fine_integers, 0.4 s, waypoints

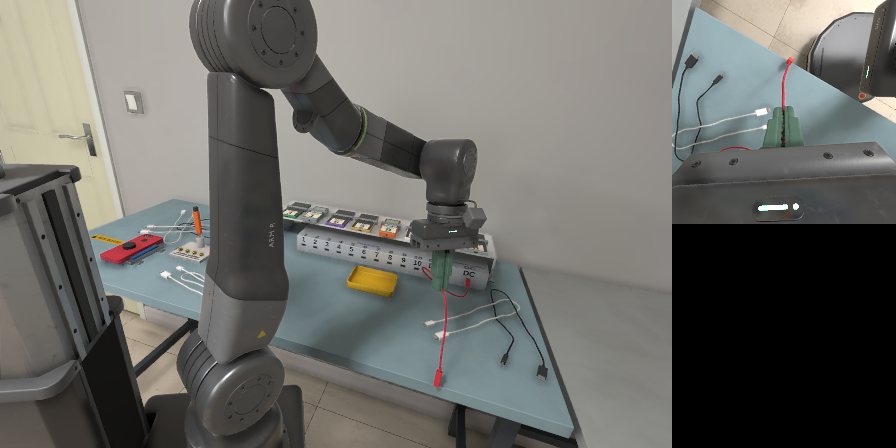R 424 118 175, 2 -18 -98, -99 -11 0, 2. Base. Camera 144 -355 505, 15 91 -40, 99 -14 5
42367,11838,17547,22478,-20032,2133,162,0,0,0

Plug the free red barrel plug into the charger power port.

44586,12878,21732,24595,-17842,2017,0,-4,-1,1
